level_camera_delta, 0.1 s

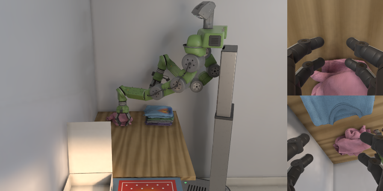R 70 650 1986, -32 94 11, -32 0 -95, 74, tips 18 -45 147, 18 45 147, -18 45 147, -18 -45 147. L -162 873 1844, 0 100 -5, -100 0 8, 32, tips 19 24 147, 18 -24 146, -18 -24 146, -18 24 147. Base. Camera 910, 0 33 94, 100 1 0

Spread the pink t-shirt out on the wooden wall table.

R500500500500500500501t500500500i500500500m500500500r500500500 L500505511500500500499t500500500i500499500m500500500r500500500 B500500500
